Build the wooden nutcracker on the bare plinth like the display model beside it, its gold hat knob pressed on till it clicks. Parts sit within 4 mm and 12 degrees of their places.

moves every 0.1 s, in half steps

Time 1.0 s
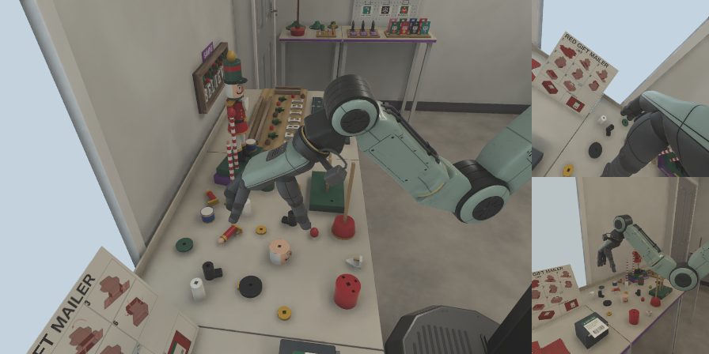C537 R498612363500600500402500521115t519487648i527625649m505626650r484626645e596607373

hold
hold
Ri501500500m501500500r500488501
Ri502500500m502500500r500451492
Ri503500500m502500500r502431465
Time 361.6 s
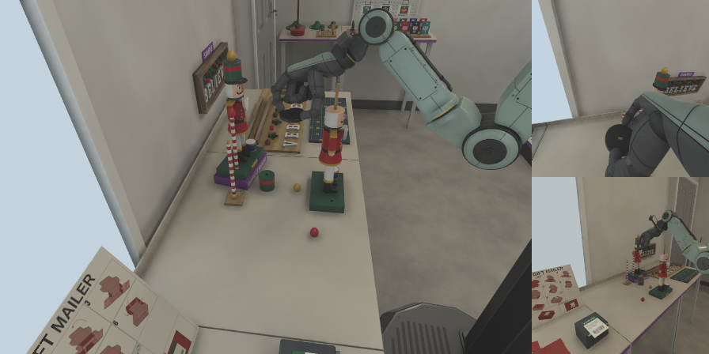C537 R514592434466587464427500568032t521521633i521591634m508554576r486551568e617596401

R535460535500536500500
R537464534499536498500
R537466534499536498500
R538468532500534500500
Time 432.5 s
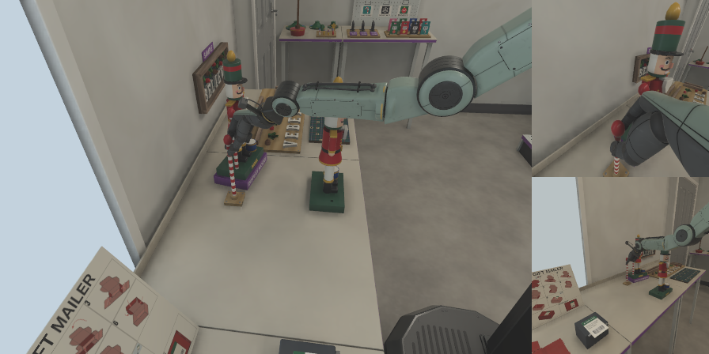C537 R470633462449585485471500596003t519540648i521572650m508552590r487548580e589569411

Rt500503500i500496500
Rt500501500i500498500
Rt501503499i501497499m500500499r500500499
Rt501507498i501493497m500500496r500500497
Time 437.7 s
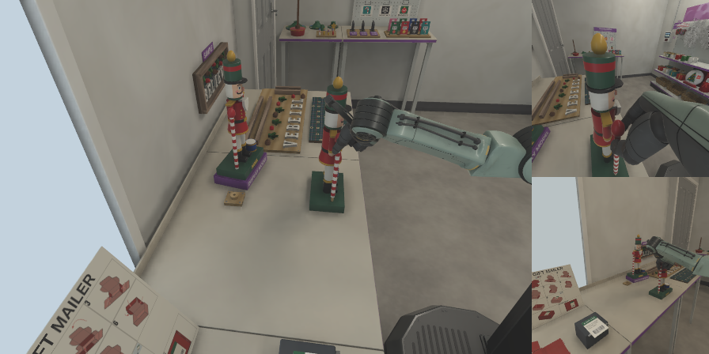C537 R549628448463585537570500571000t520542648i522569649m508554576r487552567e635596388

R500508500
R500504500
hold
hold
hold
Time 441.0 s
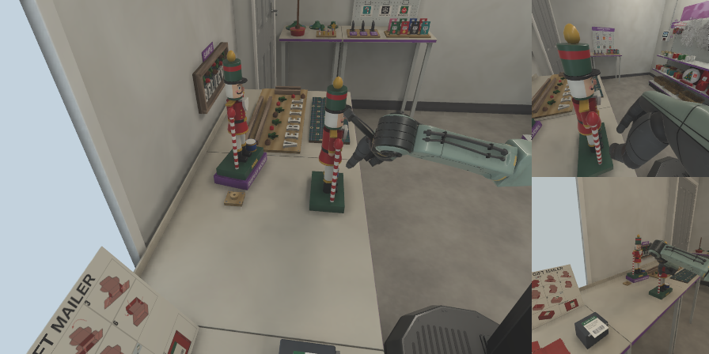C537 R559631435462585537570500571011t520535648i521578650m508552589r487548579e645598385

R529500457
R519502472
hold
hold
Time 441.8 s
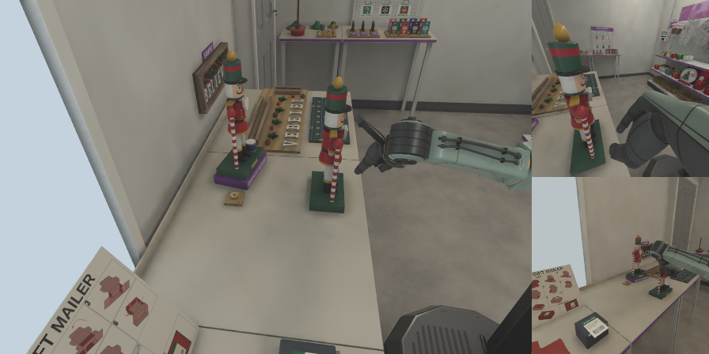C537 R562631430463585537570500571011t520535648i521578650m508552589r487548579e649598384

hold
hold
hold
hold
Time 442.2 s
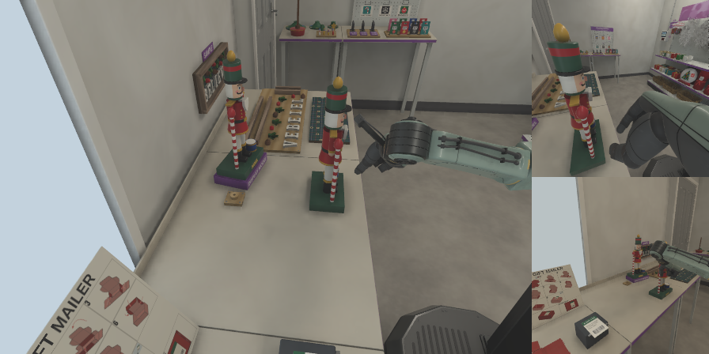C537 R562631430463585537570500571011t520535648i521578650m508552589r487548579e649598384

done
